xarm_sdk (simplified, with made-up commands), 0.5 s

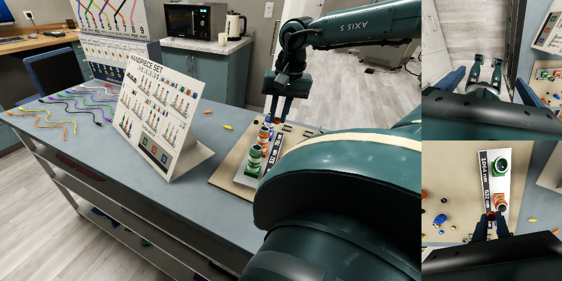R 273 -537 167, 0 -1 -100, 89 46 0, 19. L 353 7 401, 0 0 -100, 0 -100 0, 110. Base. Head -47 38. Camera 88 -63 454, 54 -58 -62, -73 -68 0
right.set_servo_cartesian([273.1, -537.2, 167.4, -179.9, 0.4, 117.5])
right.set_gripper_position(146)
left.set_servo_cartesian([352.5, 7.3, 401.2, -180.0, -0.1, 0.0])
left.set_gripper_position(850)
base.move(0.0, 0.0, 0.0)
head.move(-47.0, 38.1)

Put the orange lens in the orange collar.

right.set_servo_cartesian([299.0, -521.1, 165.2, -180.3, 0.4, 117.5])
right.set_gripper_position(100)
left.set_servo_cartesian([352.5, 7.1, 401.2, -180.0, 0.0, 0.0])
base.move(0.1, -0.2, 0.0)
